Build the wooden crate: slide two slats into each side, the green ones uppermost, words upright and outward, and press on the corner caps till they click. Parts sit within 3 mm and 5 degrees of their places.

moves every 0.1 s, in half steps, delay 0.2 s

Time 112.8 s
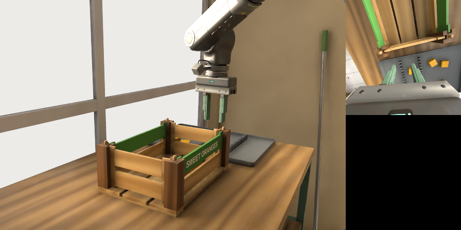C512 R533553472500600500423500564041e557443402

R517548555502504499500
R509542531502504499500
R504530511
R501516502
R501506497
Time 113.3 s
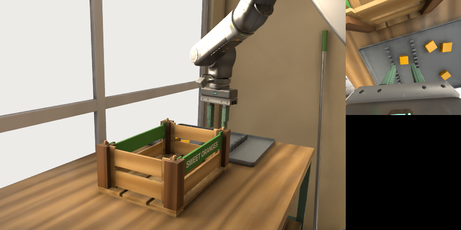C512 R538564488500600499426500567041e556456413

hold
hold
R500498500
R500506500
R499522498
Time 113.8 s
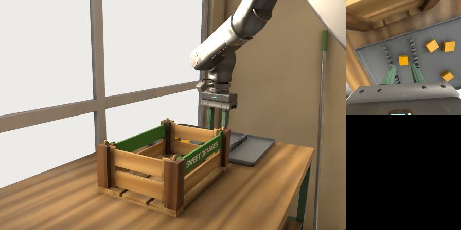C512 R538566489500600500426500567041e556456413

R499540498
R499556498
R499554498
R501538497
R501518497503498501500
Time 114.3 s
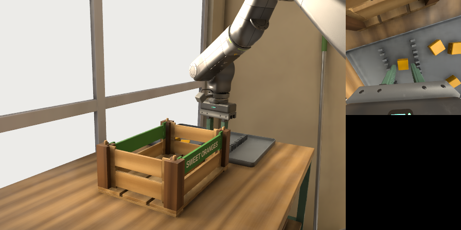C512 R538577489500600500426500567041e555462417

hold
R500500500500500500500
R500498500
R501498497500500500460
R501498497
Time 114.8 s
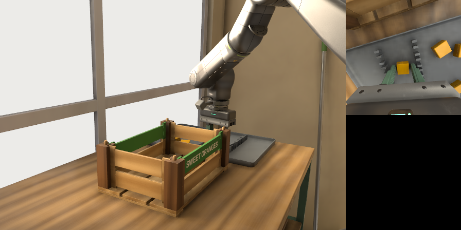C512 R537580489500600500426500567041e554464417

hold
hold
hold
hold
hold
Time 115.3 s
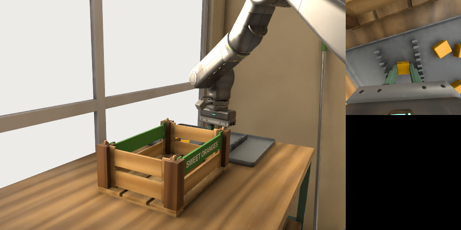C512 R538580489500600500425500567031e554464417

hold
R501484497
R499468498
R497444497
R490426495
R475412487500496500500
R454412479500492500500
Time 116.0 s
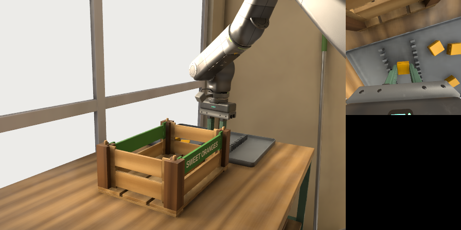C512 R537569488500600500425500567031e555458414

R432426471500490500500
R420444466500490500500
R413456462500488500500
R410460461500486500500
R412462460500488500500
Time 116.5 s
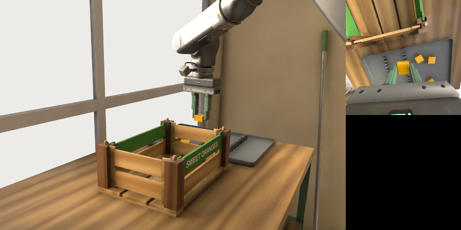C512 R519552481500600501420500560031e549450404

R419468462498488501500
R432480469498490501500
R447494477501492502500
R469506487
R487510493500498500500
